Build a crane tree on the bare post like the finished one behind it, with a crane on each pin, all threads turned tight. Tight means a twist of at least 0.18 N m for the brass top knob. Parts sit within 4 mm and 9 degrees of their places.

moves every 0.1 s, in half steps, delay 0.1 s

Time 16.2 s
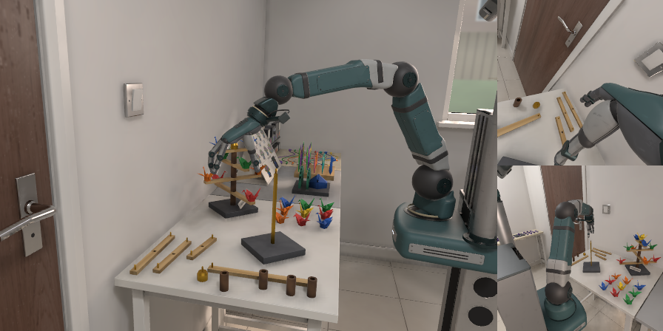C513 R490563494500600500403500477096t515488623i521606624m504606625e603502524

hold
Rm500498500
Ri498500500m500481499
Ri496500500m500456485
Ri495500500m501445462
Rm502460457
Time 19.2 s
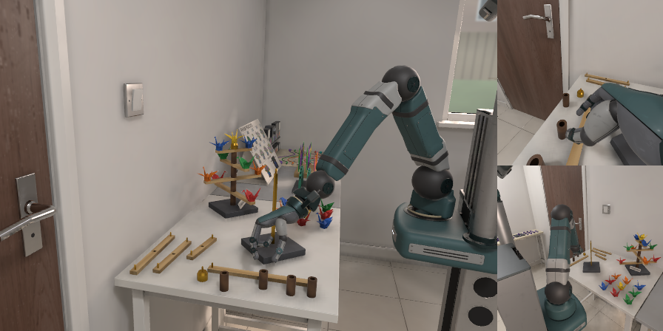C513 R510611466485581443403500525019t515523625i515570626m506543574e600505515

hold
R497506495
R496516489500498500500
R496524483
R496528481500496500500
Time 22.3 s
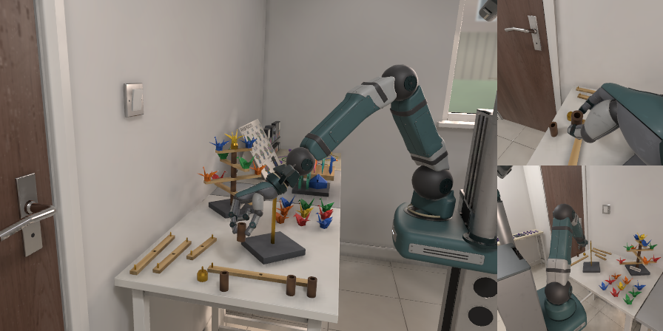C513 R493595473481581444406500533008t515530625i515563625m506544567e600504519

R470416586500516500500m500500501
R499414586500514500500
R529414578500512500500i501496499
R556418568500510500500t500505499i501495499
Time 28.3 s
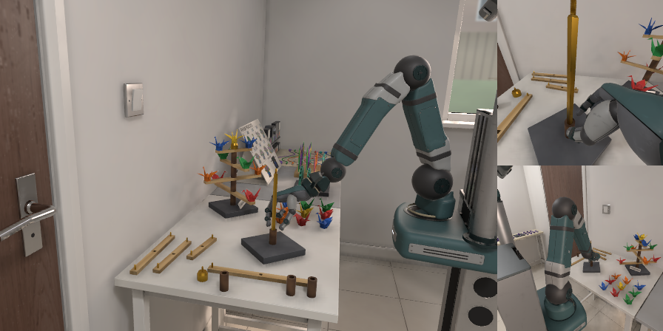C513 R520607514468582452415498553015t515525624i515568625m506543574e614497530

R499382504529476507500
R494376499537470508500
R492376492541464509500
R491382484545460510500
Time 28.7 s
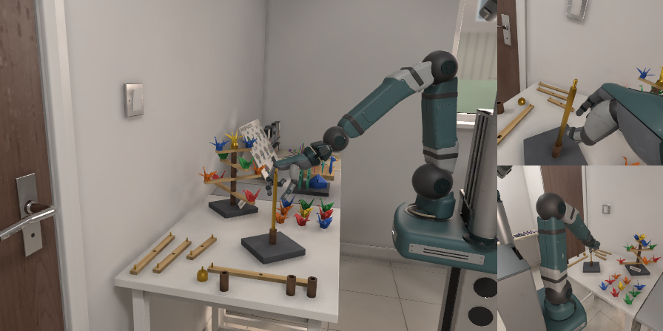C513 R520586515470588463409485538015t515525624i515568625m507543574e633493532

R491398477546458513500
R492418472546458513500
R496444464546456515500
R500468457544456514500
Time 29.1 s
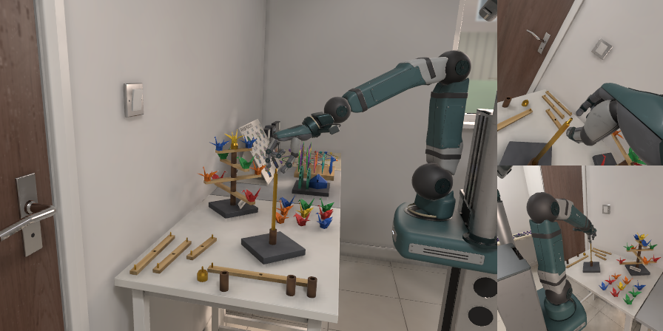C513 R518563511470595488405469498015t515525624i515568625m507543574e643493533

R501496451544456514500
R502520445544456516500
R506542438541456518500
R509560432541456518500
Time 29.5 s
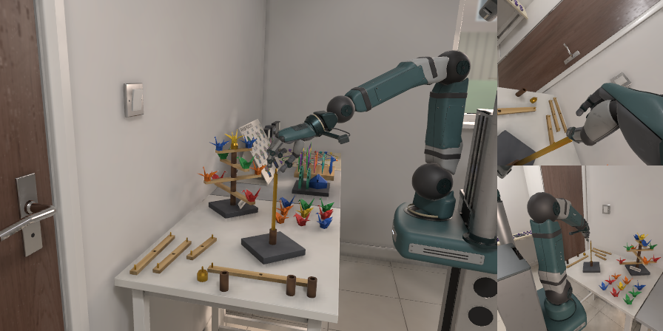C513 R518563502460591507416466458015t515525624i515568625m507543574e643493533

R512578429541454520500
R513592427540454521500
R515602425540456521500
R515608427538458521500
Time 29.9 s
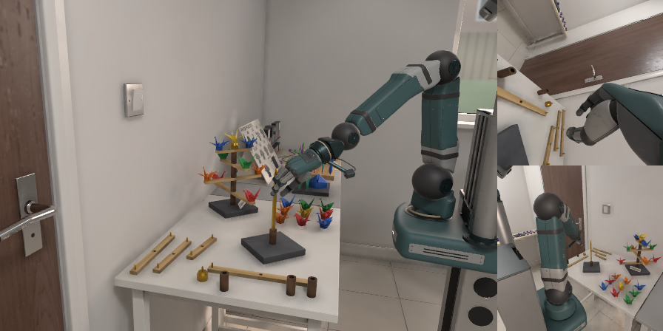C513 R519580488443580518440474424015t515525624i515568625m507543574e634493530

R514610429536460523500
R514610431533462524500
R510608437532466524500
R504602446528470521500
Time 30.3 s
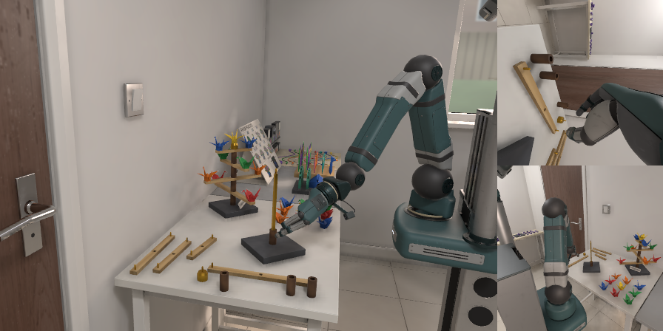C513 R521602474425564518468489406015t515525624i515568625m507543574e617497520

R497586458521478515500
R492566473512488511500
R491542486507494506500
hold
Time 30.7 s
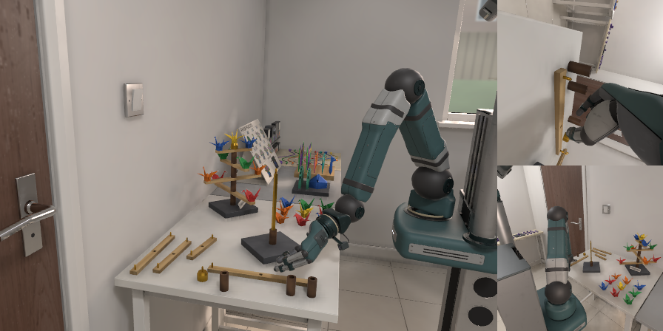C513 R519618467417553516481500402015t515525624i515568625m507543574e601507508

R500504498
hold
hold
R491502502
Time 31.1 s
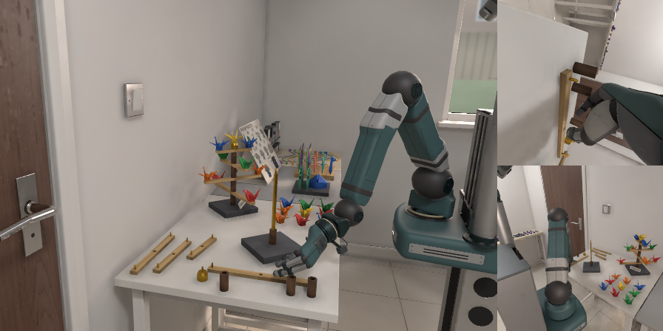C513 R519620467417553516482500402015t515525624i515568625m507543574e598509507

R483508504500502500500
R474514504500504500500
R472516506500504500500
R472516508500504500500
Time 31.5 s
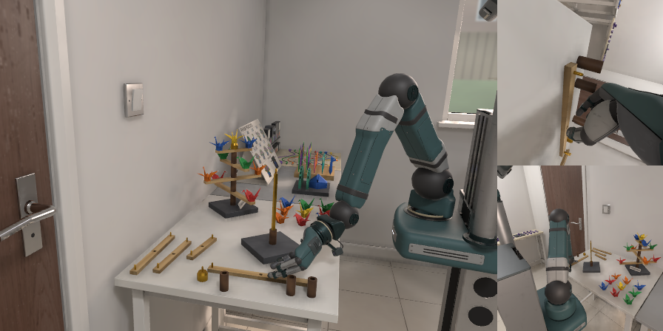C513 R516621467417553517480500402015t515525624i515568625m507543574e596510506

R473518508500504500500
R474516504
R479514503500504500500
R487508503
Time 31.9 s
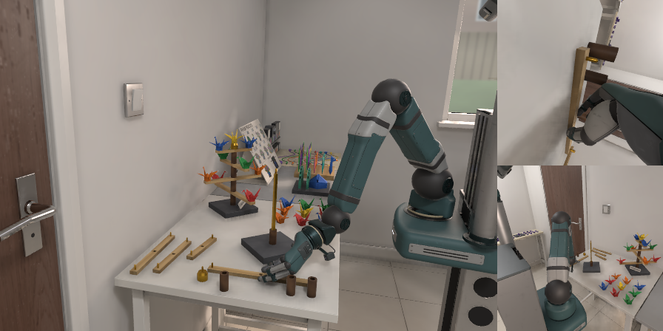C513 R510625468418553519478501403015t515525624i515568625m507543574e591514505

hold
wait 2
Rt500505500i500496500
R500502500
Ri500495500
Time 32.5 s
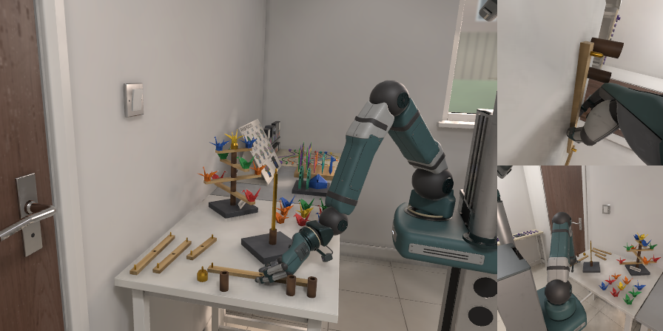C513 R509626469418553520477500403014t515526624i515568625m507543574e590515505

R500502500500500500500t500504500i500495500
Ri501494500
Rt501504500i501494500
Rt501501500i501496499
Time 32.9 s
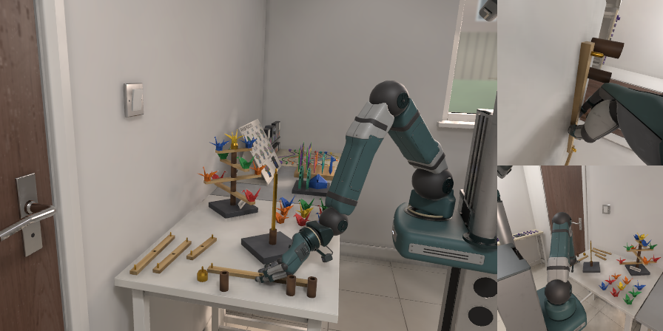C513 R509626469418553520477500403008t514531624i515564626m507543574e590515505

R500502502500500500500t501505499i501493498m500500498
Rt501506498i501492497m500500497
R500498502t501508498i501491498m500500497
R500482502i501492498m500500497
R500464500t501506498i501493498m500500497
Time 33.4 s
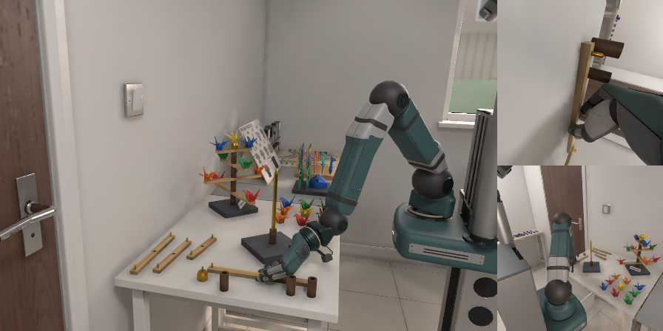C513 R509626469418553520477500403006t515531624i515562626m507543572e590515505

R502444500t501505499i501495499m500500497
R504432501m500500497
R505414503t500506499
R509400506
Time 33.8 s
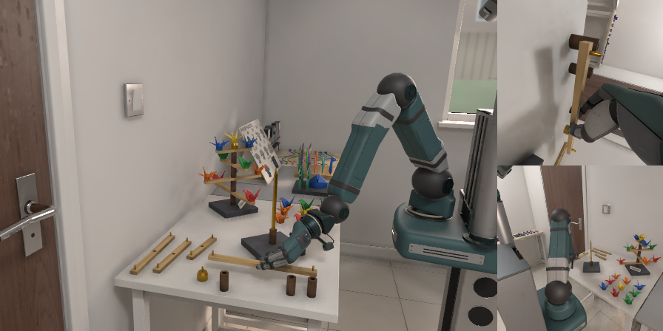C513 R509618469418553520477500403007t515531624i515562626m507544568e597509509

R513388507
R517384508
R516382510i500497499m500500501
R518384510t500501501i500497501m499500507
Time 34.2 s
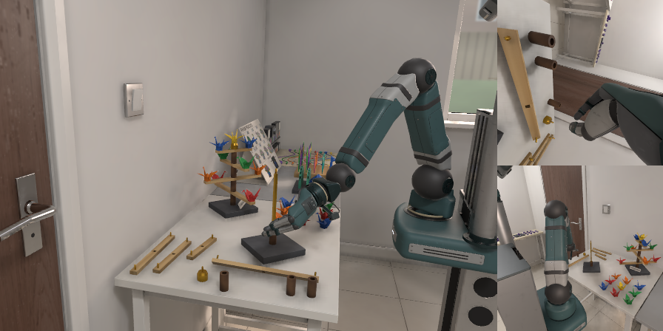C513 R512593470417553519477500403000t515536624i516557625m507543567e613499518

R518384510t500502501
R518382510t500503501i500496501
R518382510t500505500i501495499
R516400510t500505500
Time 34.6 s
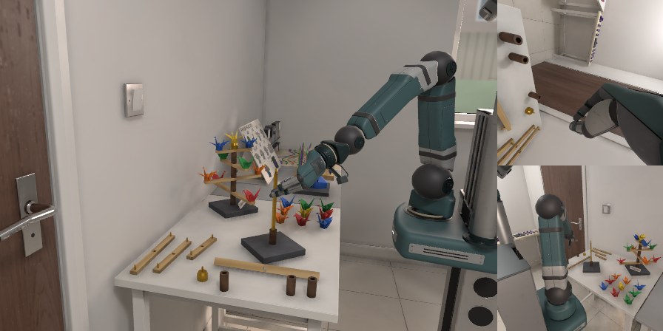C513 R516569472417553519477500403000t515538625i516555626m506543573e631494527

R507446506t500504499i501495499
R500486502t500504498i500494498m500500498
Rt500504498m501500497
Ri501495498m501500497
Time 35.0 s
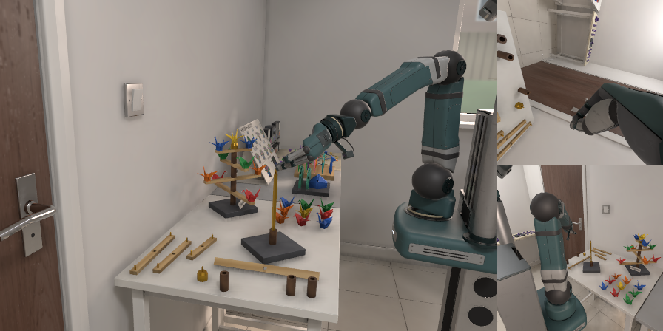C513 R518555473418553519477500403000t515540625i517552626m506543573e638493531

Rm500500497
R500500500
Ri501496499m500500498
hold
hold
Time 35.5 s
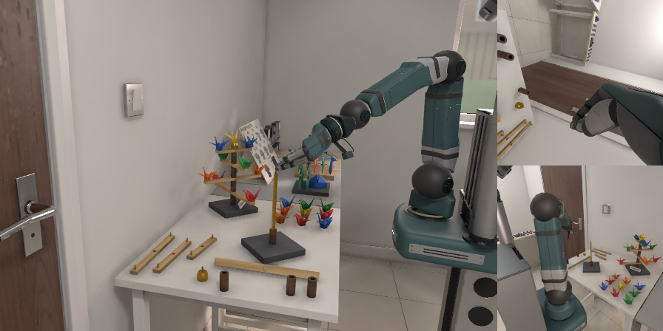C513 R518555473418553519477500403000t515540624i517551625m506544569e638493531

Rt500504499
Rt500502499i500498499
Rt500494500i499507501m500500502
R500518502498502500500t500485500i498517501m500500505
R500546502494502501500t500483500i498519500m500500506
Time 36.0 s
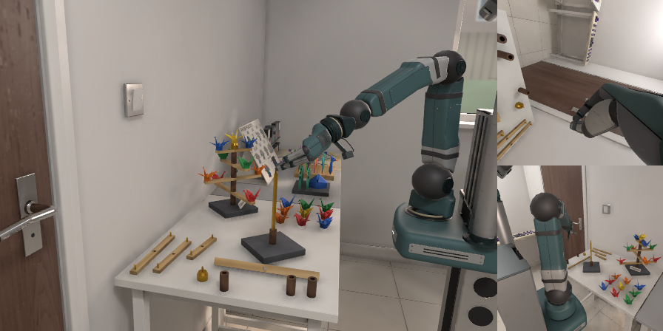C513 R518556473418553519477500403000t515537624i517555626m507543570e638493531

R500576502492504500500t500488500i499513499m500500503
R499602504492504500500m500500501
R499614506490506500500
R499616506489506502500
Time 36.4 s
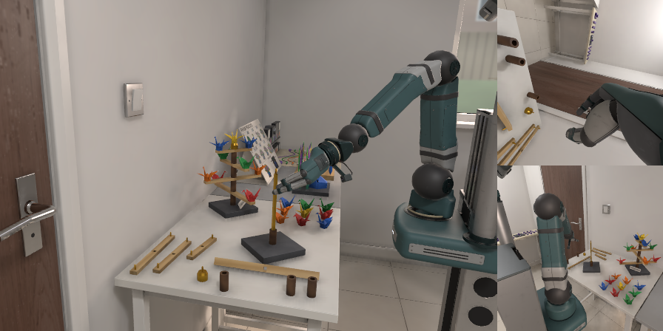C513 R517573474418554519474494404019t515523624i515571625m507543574e632493528

R499616504489504502500
R499618504489504502500
R499616504490504500500t500501500
R501606504492504500500
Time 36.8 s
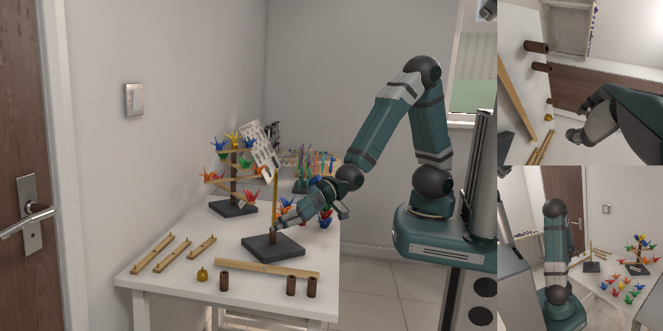C513 R517595475418555518471487405020t515522624i515571625m507543574e616498519

R502586502494502501500
R500562500
R500536500
R500514500
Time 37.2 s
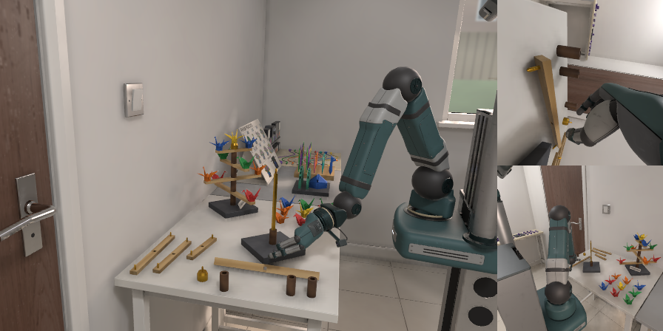C513 R517614475419555517469483406019t515523624i515571625m507543574e600506512

hold
hold
R491510502500502500500
R481520504
R474528506500504500500
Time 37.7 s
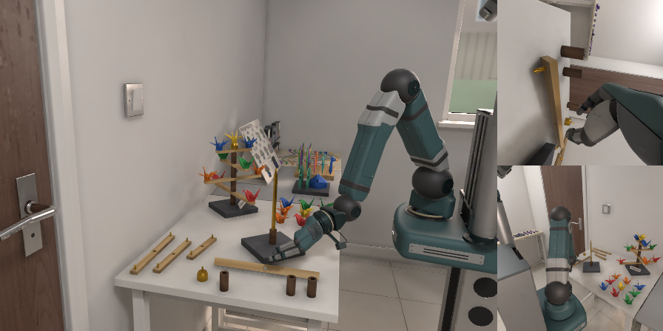C513 R517615475419555517469483406019t515523624i515571625m507543574e598508511

R474528506
R481520502500502500500
R489510495
R494502490
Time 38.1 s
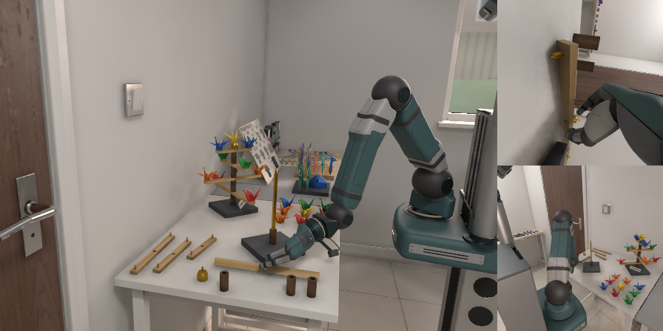C513 R512621476419556519467483407019t515523624i515571625m507543574e592512509

R497502487500498500500
R498500483500498500500
R497500479500496500500
R497500479
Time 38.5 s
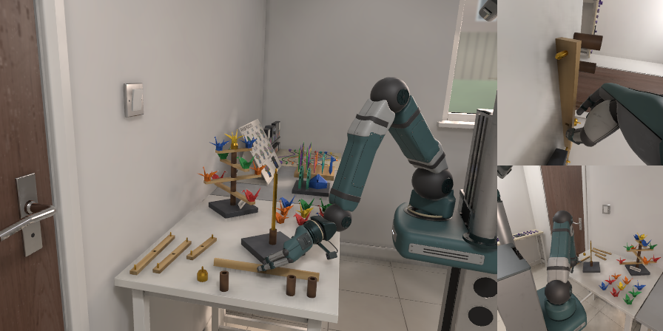C513 R510622474419556518468483407019t515523624i515571625m507543574e591513508

R497500479500496500500
R498498481
R499498485
R500496492500498500500
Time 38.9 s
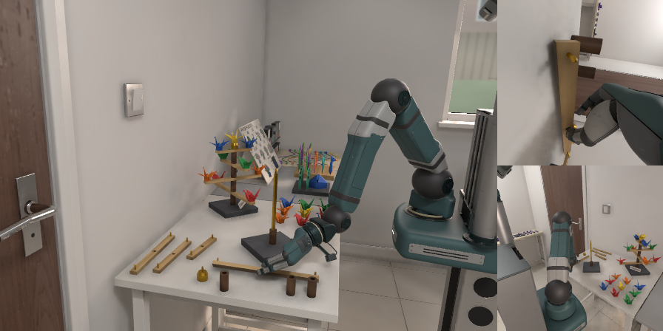C513 R510622469418555516470483406019t515523624i515571625m507543574e591514506

R503490495
R511476496
R517462496500498500500
R519460496500498500500
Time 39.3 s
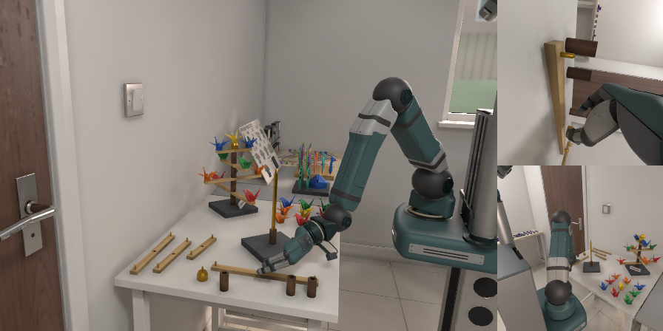C513 R510619468418556515471483406019t515523624i515571625m507543574e593512507

R515468497
R508482500
R502494500500500500500
R500500500
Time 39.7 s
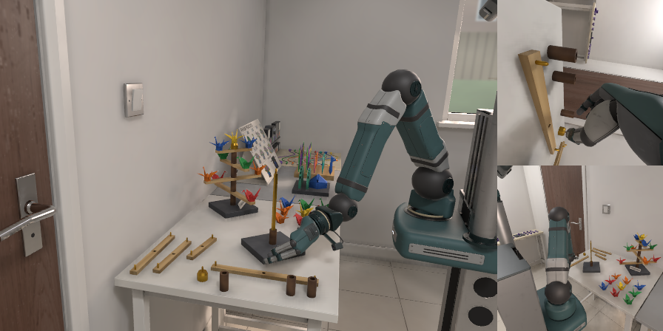C513 R513613467418556514472483405019t515523624i515571625m507543574e599508509

hold
Ri500501500
R502494500t500504499i500497499m500500499
R504490501t500502500i500498500m499500500
R508490502504498501500t500503500i500498500
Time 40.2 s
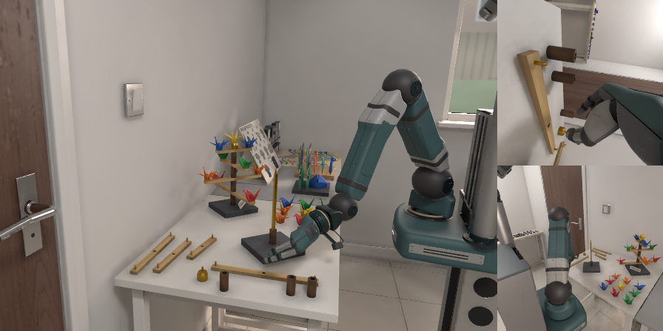C513 R513612467418556514472483405018t515524624i515571625m507543574e599507509

R513494505506496499500t500505499i500496499m500500497
R519500506508496500500t500499500i500501500m500500501
R521504507508496500500t500502500i500498500m500500501
R521506505510496500500t500497501i500502501
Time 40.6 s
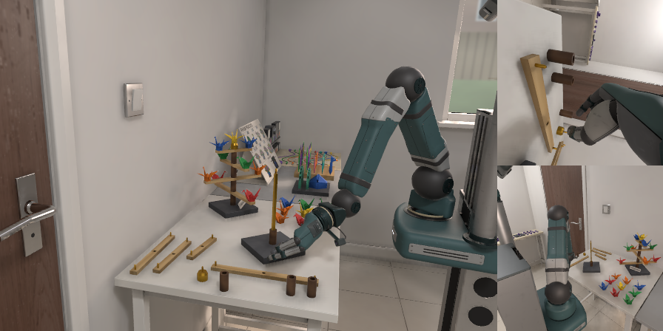C513 R516611468418555514474486404012t515528624i515567625m506543572e602506510

R521508505510494500500
R525510499511494498500
R524514495511492498500
R515518495510494500500
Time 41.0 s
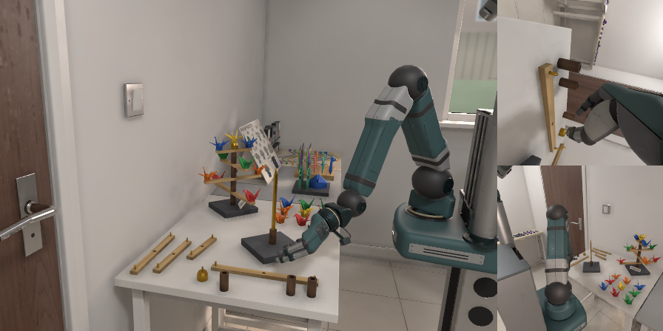C513 R521613469417554515478494403016t515526624i516569625m506543574e604505511

R505522495508496500500
R494526499
R487524501
R489514502
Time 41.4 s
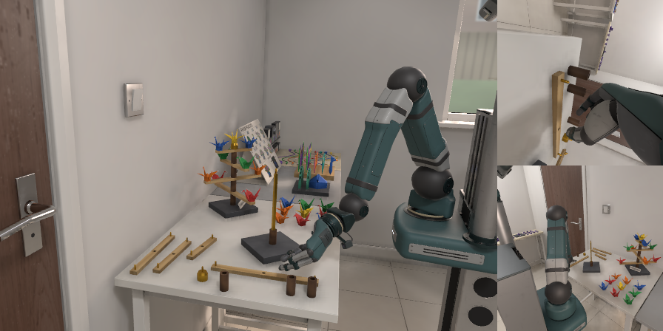C513 R522617468417553515482499402016t515525624i516569625m506543574e602506509

R496504501500500500500
hold
hold
R491506502500502500500
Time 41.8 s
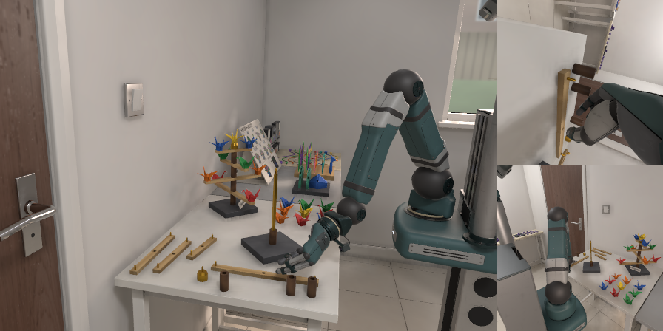C513 R521619468417553516481500402016t515525624i516569625m506543574e600508508

R483510504
R476514505500504500500
R474516506500504500500
R472520508500504500500
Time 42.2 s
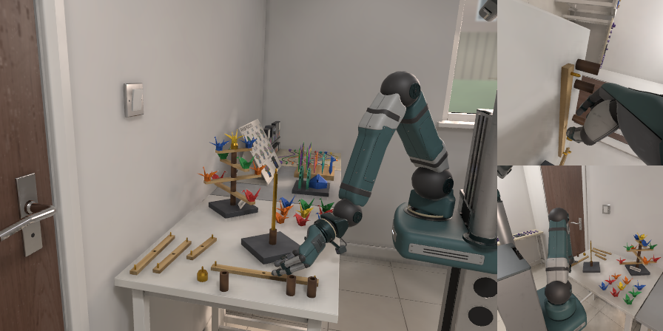C513 R519621469417553517480500402016t515525624i516569625m506543574e597509507

R472518508500504500500
R474516506500504500500
R480512506
R487508503
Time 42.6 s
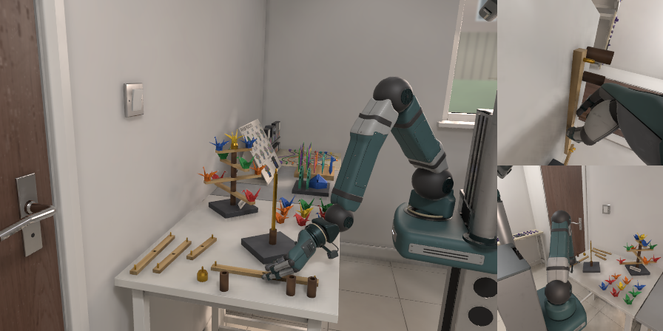C513 R512625470418554520477500403016t515525624i516569625m506543574e592513506

hold
hold
hold
Rt500506500i499496500
R502502500
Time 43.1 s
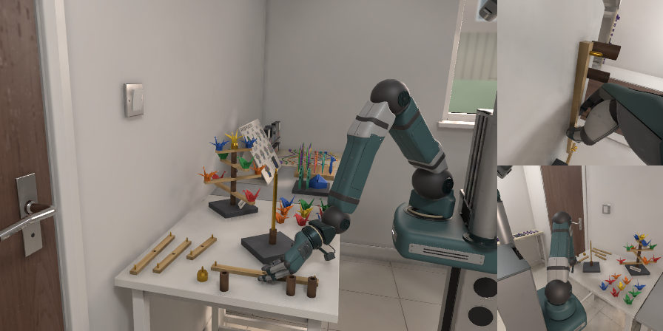C513 R511626471418553520476500403016t515525624i516569626m506543574e591514506

Ri500495500
Rt500505500i500495500
Rt501505500i501495500
Rt501505500i501493500
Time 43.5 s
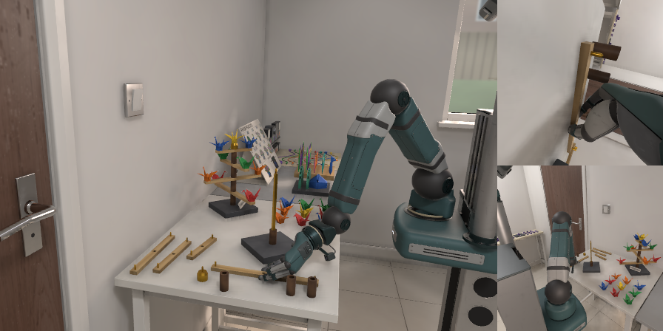C513 R511626471418553520476500403007t515531625i515564626m506543574e591514506

Rt501503499i501495499
Rt501506497i501492497m500500497
hold
R500498500t501509498i501492498m500500497
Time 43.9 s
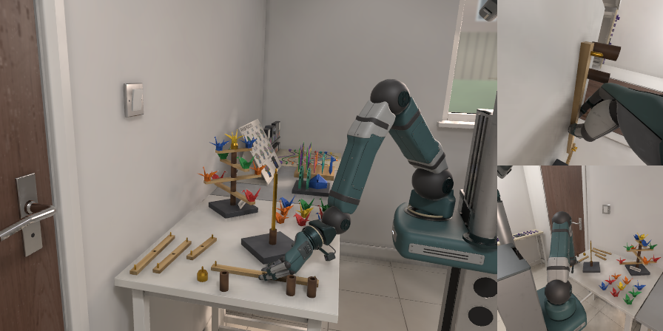C513 R511626471418553520476500403006t515532624i515563626m506544572e591514506

R500482500t501507499i501494499m500500497
R500462500m500500497
R500444502
R502432502
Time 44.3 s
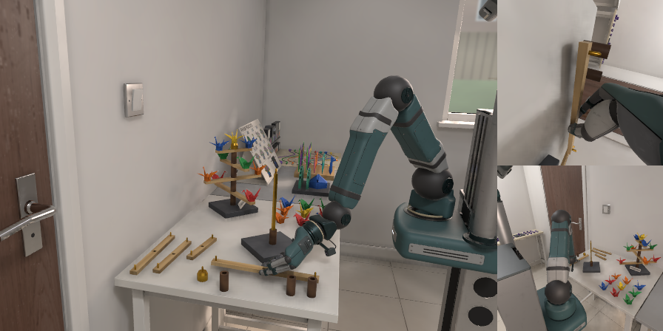C513 R511622471418553520476500403006t515532625i516563626m506544569e593512507

R505416503
R509398504
R513388507
R514384509
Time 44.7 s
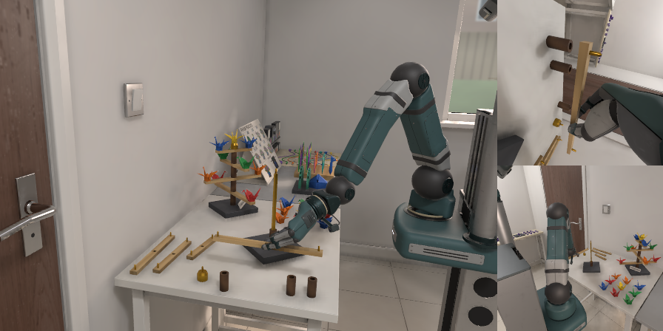C513 R512602471418553520476500403006t515532625i516563626m506544568e606503514

R516382510
R518382510
R520382511i501492498
R518382510t500508498m500500499
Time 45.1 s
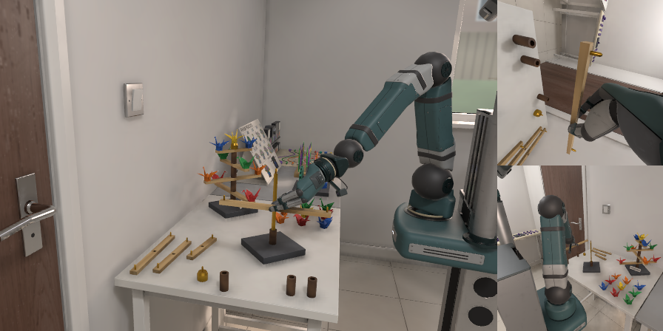C513 R516578473418553520476500403006t515532625i516563626m506544568e624495524

R518382510i501491498m500501498
R518386510t500509498
R516396510m500500498
R513410507t501509498m500500498
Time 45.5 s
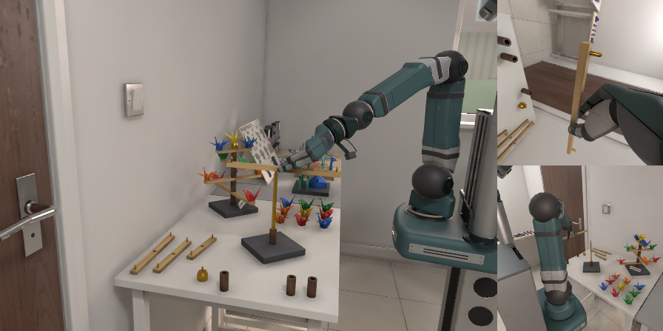C513 R520553475418553520477500403006t515532625i516562626m506544566e640493532

R509434506
R505458503
R502480502
hold
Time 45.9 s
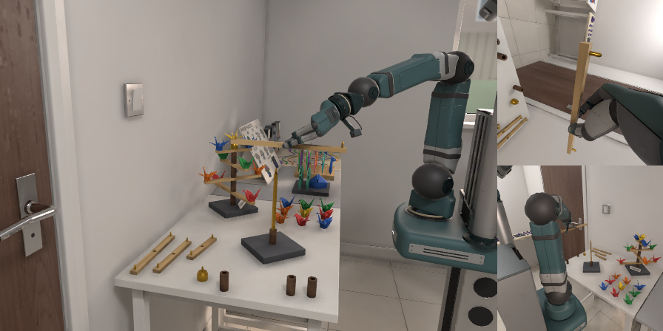C513 R522541476418554520477500403006t515532625i515563626m506544565e646493535

hold
hold
Rt501506498i501493498m500500501 B500500498
Rm500500502 B501500490
B502500479
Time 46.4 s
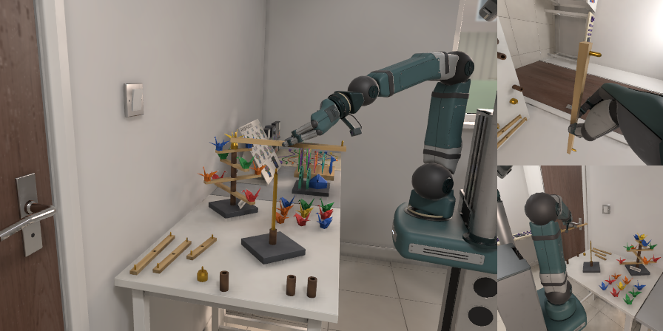C513 R522541476418554520476500403006t515532625i515563626m506544565e646493535

R500500502m500500502 B503500467
B504500457
R500498502 B505500448
B506500440
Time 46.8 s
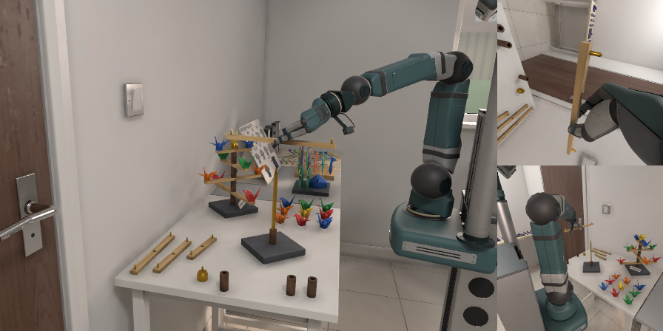C513 R517541488420553527468500405007t515532625i516562626m506544567e646493536

R500500502 B507500432
B507500426
B508499422
B508499419
